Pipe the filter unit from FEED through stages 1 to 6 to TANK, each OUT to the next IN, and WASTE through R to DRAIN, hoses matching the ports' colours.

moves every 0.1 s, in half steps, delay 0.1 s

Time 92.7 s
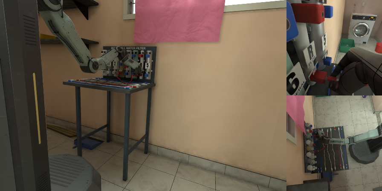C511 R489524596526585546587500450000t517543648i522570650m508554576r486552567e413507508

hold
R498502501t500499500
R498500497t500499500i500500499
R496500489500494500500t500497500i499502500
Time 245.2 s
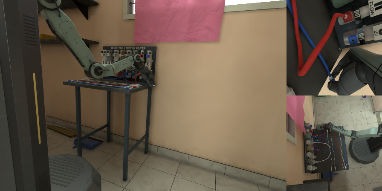C511 R519542569553583485527500596000t519542648i522569650m508552582r487548573e427514488

R500486500m500500496r500501497
R497468499500498500500
R493442500498492504500m500500497r500501497
R488424500493482508500m500501498
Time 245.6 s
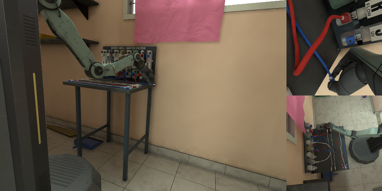C511 R519537569553584486525501597000t520542648i522569650m508553578r487550570e428513489

R479416500491466512500
R471422498490452515500m500501499r500501499
R468432497489444513500
R470444496492442509500
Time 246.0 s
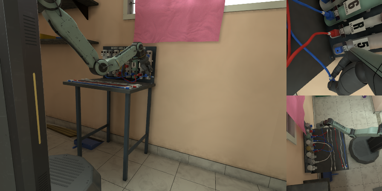C511 R514520569549587495497508600000t520542648i522569650m508554576r487551568e437506492

R472460495496442505500
R472476495498440504500
R472490495501440502500
R475500496506442499500
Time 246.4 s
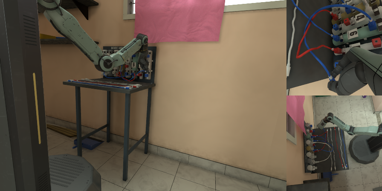C511 R507512569546588513454510588000t520542648i522569650m508554576r487551567e443502491

R475514493511442498500
R475524493515442498500
R477534497521444497500
R482538506524450498500
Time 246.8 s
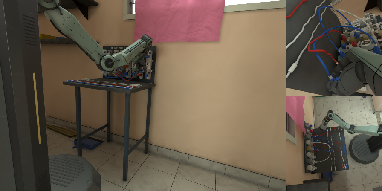C511 R501515569537584540421505561000t520542648i522569650m508554576r487551567e445503487

R499536531520464498500
R514534552513478499500
R519522556507488500500
R517510546
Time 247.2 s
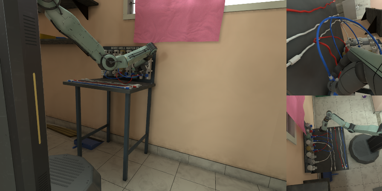C511 R501523578526577558409500541000t519542648i522569650m508554576r487551567e449498489

R511500526
hold
hold
hold
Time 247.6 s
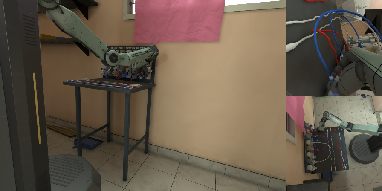C511 R503523583525577559408499540000t519542648i522569650m508554576r487551567e450495492

hold
hold
hold
hold
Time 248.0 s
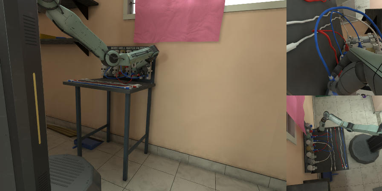C511 R503523583525577559408500540000t519542648i522569650m508554576r487551567e450495492

hold
hold
hold
hold
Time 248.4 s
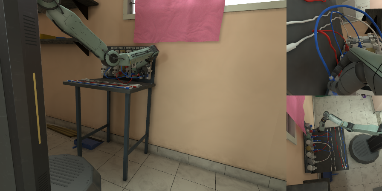C511 R503523583525577559408500540000t519542648i522569650m508554576r487551567e450495492

hold
hold
hold
R502498508489504504500
R505496513481506507500
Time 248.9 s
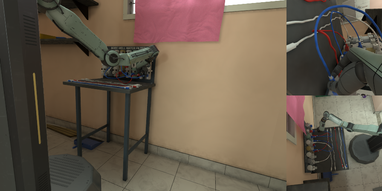C511 R503524583525578558409500541000t519542648i522569650m508554576r487551567e451493493

R504494514487504505500
R502498508495500503500
R502498508
R503498510
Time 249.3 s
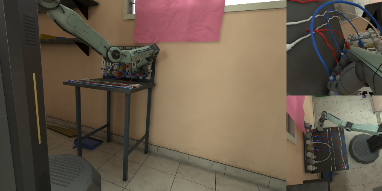C511 R504523585523583551409500542000t519542648i522569650m508554576r487551567e453488496

R503500510
R504500507
R502500503
hold
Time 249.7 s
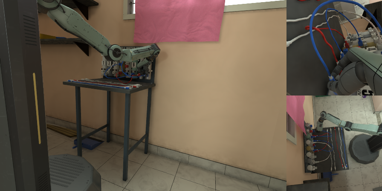C511 R505523587523583551409500542000t520542648i522569650m508554576r487551567e454486497

hold
R503500505t503517494i502484494
R504498507
R505498509
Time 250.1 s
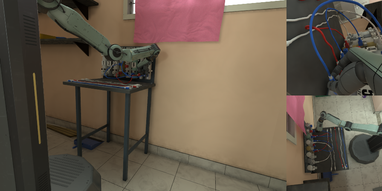C511 R505523587523583551409500542000t520542648i522569650m508554576r487551567e454485498

R506498510
R507498512
R508500509
hold
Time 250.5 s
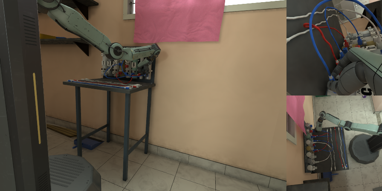C511 R506523588523583550409500542000t521542648i522569650m508554576r487551567e455483499

hold
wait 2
Rt500509497i501491497
R505500504t499500500i500499500
R504500502t500499500i500501500
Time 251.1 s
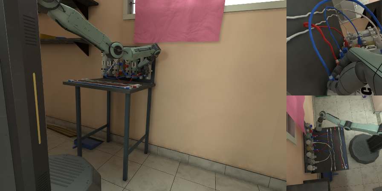C511 R506523589523583551409500542001t521542648i521570650m508554576r487551567e455483499

R501500502
R500500500t500499500
R500500496t500499500i500501500
R496502489505500497500t500498500i500502500
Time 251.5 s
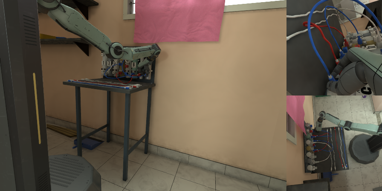C511 R506523589524583551409500542003t521540648i521572650m508554576r487551567e455483499

R491502480510498494500
R487504477513496495500t500499500
R488504479511496496500i499501500m500498504r500498504
R493504488506498499500t499499500i499502500m500497505r500497507
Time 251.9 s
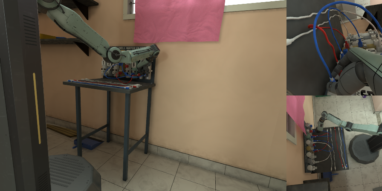C511 R504523585526578557409500541006t521539648i521573650m508554576r487551568e451493493

Rm500499509r500498509
Rr500499507
Rm500500505r500500505
Rt499500500i500498500m500501505r500500503
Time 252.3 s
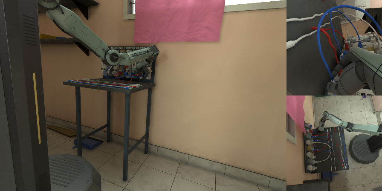C511 R504524584526577559408500540007t520538648i521575650m508552585r487548577e451493493

R499498498t499504500i500495500
Ri501495500
Ri501495500
Rt500503500i500495500
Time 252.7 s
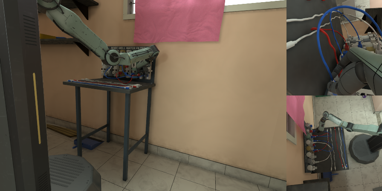C511 R504523584526577559408500540001t519541648i521571650m508553589r487548580e451494492

R501500502t500503500i500495500
Rt500503500i500495500
R502500503t500503499i501495498
R503498505t501517495i503481493m500500497r500500497
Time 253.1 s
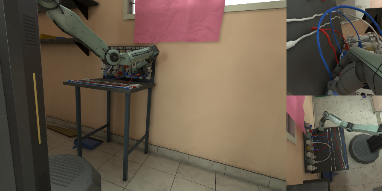C511 R504523584525577559408500540000t520543649i522567651m508553589r487548580e451493493

R503498510t503529488i506471486m500499496r500500496
R504498511t504532486i507467484
R507498517m500500496r500500497
R508498521m500500496r500500497
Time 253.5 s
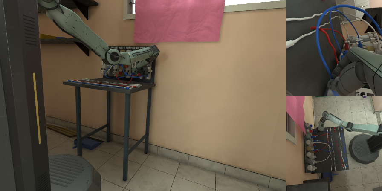C511 R504523585525577558408499540000t520544648i522565650m508552586r487548576e452492493

R509498523i506468484m500500496r500500497
R511498524m500500496r500501497
Rm500500496r500501497
hold
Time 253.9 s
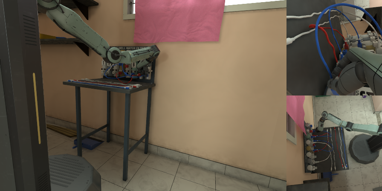C511 R505523586525578558408499540000t522545648i523566651m508552580r487549572e453490495

Rm500501497r500501497
hold
hold
R503500510m500501499r500502499
R499502503
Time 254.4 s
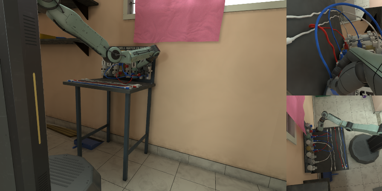C511 R505523586525578558408499540000t522545648i523566651m508553577r487550568e452490494

R498502497
R497502495502500499500
R497500495
hold
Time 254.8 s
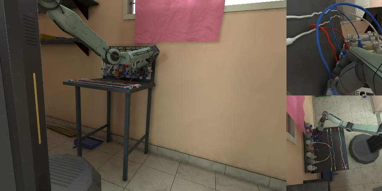C511 R504523586526577559408500540000t521545648i523566651m508554576r487552568e451492493

hold
hold
R497500495t501522491i504476489m500499503r500499502
Rt500507497i501493496m500500507r500497507
R496498493t499497500i499505499m500499510r500498508
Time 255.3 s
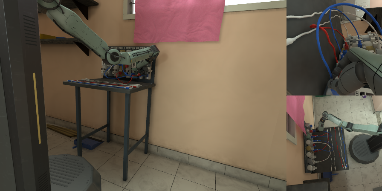C511 R504523586526576559408500540000t520545648i522566650m508553578r487551569e451493493

R493492488t499495501i499506500m500499505r500499507
R491482480i499506500m500500503r500499506
R487464470t500497501i499503501m500500503
R483448459501502502500t500499500
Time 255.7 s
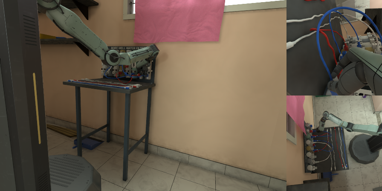C511 R503520582526577559408500540003t519541649i521572650m508553585r487549579e450495491

R480432445499510510500i500499500
R479422436499520519500m500500502
R480418426499530531500
R481418419499536538500
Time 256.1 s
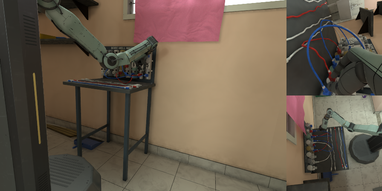C511 R499505570525579556414492550003t519540648i521572650m508553589r487548580e449501484

R482418416499540542500
R483420415499540547500
R486426416497538548500
R489436421496536549500
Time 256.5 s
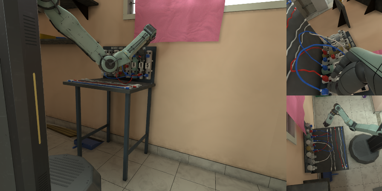C511 R494488551515586550439468573003t519540648i521572650m508553589r487548580e451504474

R494456434494534550500
R501478449492532551500
R510504464492532551500
R515526478492530551500
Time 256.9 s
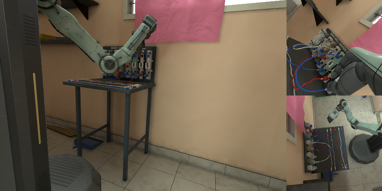C511 R492480537494589544474456586003t519540648i521572650m508553589r487548580e453505467

R520552491490530550500
R525570504487530549500
R532592519483528547500
R535608528480526546500
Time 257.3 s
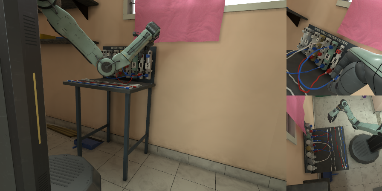C511 R496492536470586541512461591003t519540648i521572650m508553589r487548580e449509465

R536616535477526543500
R537616536476526542500
R533612534477524536500
R532604532476522530500
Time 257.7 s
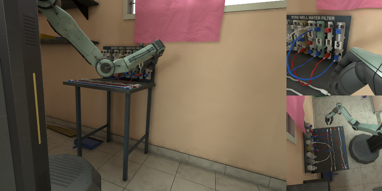C511 R503517543448578535538485591003t519540648i521572650m508553589r487548580e449508468

R522572522481514520500
R508528509492506507500
R501502502
hold
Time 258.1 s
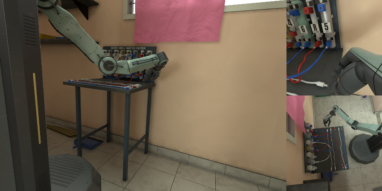C511 R507530547440573531547500588003t519540648i521572650m508553589r487548580e451506470

hold
R487506510t500503500i500497500
R469512518t501505499i501495499m500500499r500500499
R457516522t501500500i500499500m499500500r499500500
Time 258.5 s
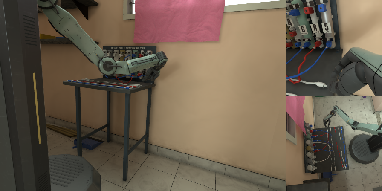C511 R505530548441574532547500588001t519541648i521570650m508553589r487548580e448508470

R454518524t500501500i500500501r499500500
R455518526t501509497i502490497m500500499r500500499
R457516525t500499500i500499500m501500500r501500500
R465522520t500498501i500502500m500500501
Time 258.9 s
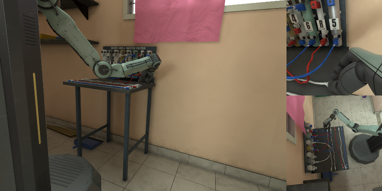C511 R495534553441574531547500588000t520547647i523564649m508553589r486548579e441513471

R476530511t499497502r500500501
R493524504
R509512495500502500500
R516502491492502486500
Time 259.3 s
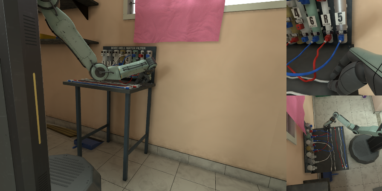C511 R491539555441574532547500588000t520543649i522569650m508553590r487548580e438515471

R514498492482500464500
R512494493475500452500i499500500
R512494493474500450500
R513496495473500449500t497499499
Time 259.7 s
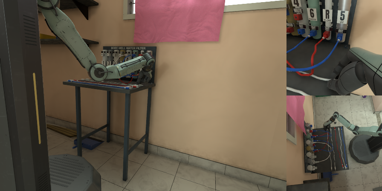C511 R495539553463591520548500588000t521544649i522569650m508553590r486548580e434517473

R511500496473500449500t497499499
R510500494473498449500
R510500494471498450500t498498500
R510502494471500450500t501507498i501493498m500500498r500500499
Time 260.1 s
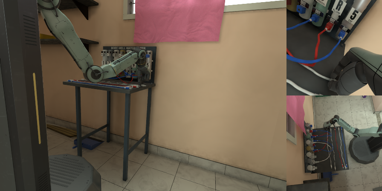C511 R500539551500600500547500588000t518543648i522569650m508553590r486548580e426520477

R510504494473500449500t502515496i502486495m500499496r500500496
R512504493473500449500t503517495i503485494
R512506493473500449500t502510497i502491497m500500496r500500496
R511506496478500457500t501504499i501496499m501500496r500500497
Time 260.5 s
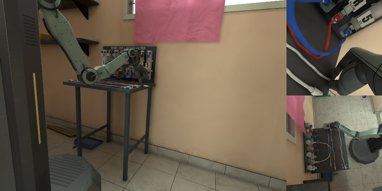C511 R504539548537591480547500588000t519547648i522565649m508552586r486549576e416524477

R507506496485500470500t501503499i500497499r500501498
R503506498490500483500
Rr500501499
R500502500499500498500m500501499
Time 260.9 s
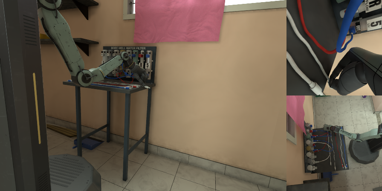C511 R506539547554579471547500588000t520549647i523563648m509552583r486549574e412525476

Rm500501498r500501498
Rm500500497r500501498
Rt500499501i500502501m500500499r500500499
R503500501t500493501i499507501m500499504r500499504
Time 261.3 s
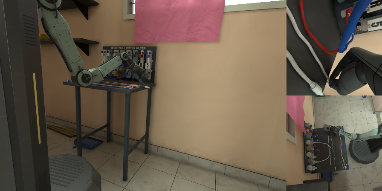C511 R506539547554579471547500588000t520549647i523563648m509553580r486551572e412525476

Rt500488502i498512502m500498505r500499506
R502498499t500488501i498511501m500498505r500499506
R509500495502500503500m499499504r500499504
R523504487505500509500
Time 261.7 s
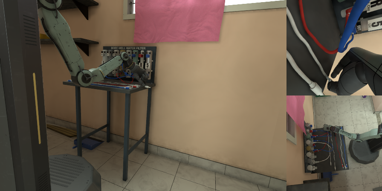C511 R506539547554579471547500588006t520537648i521575650m509551586r487549578e413525476

R531504482506500510500m500501502
R533504481506500510500i500501500r500500501
R523510487506500510500m500501501
R510518494506500510500
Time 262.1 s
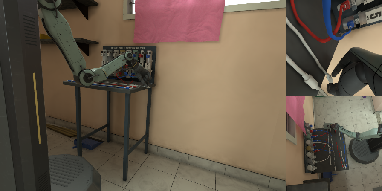C511 R512540544548584474548500588009t520536648i521577650m508551589r487548580e417524476

R502516499504500507500
Rm500501501
hold
hold
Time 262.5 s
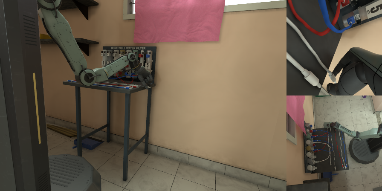C511 R513543543544587476547500588010t520535648i521577650m508552590r487548580e418524475

R495498503499492498500
R490498506499486498500
R488496507499484498500
R488496507499484498500
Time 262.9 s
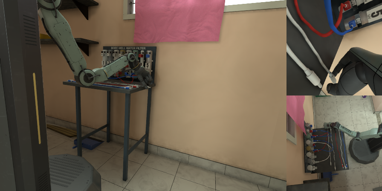C511 R511543545547586480540500592010t520535648i521577650m508553590r487548580e417524474

R493498504500490500500
hold
hold
Rt500501500i500499500
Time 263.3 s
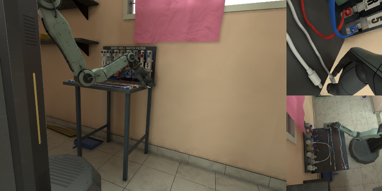C511 R510542545548586482536500593010t520536648i521577650m508553590r487548580e417525474

Rt500504500i500495500
hold
Rt500504500i501495500
Rt500503500i501495500
Rt500503500i501495500
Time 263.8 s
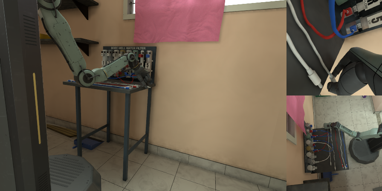C511 R510542545548586482536500593003t520540648i522571650m508553590r487548580e417525474

Rt500501500i500497500
Rt500506499i500494498m500500498r500500499
Rt501513496i502487495m500499496r500500496
Rt502519494i503482493
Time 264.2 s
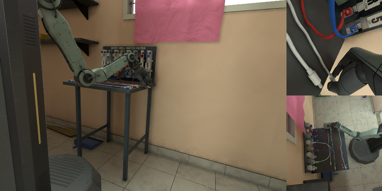C511 R510542545548586482536500593000t520541649i522568650m508552588r487549578e417525474

Rm500500496r500500496
Rt502519494i503482494m500500496r500500497
Rm500500496r500500497
Ri503482493m500500496r500501497
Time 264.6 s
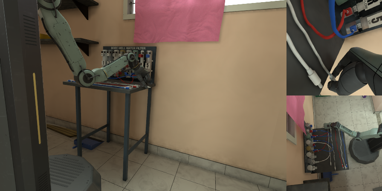C511 R510542545548586482536500593000t519542648i522568650m508552583r487549574e417525474

hold
Rt502514496i503486495m500500498r500500498
R498498501t501505499i501496499m500500501r500499500
Rt500499500i500501500m500500502r500499502
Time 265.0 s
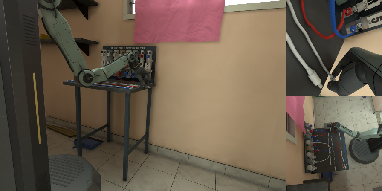C511 R510542545548586482536500593000t519541649i522568650m508552580r487549571e417525474

R500498500
R500498500499500498500i499500500r500500501
R497498502498502492500t500500499i499501500
R490500503495502487500t500497500i499503500
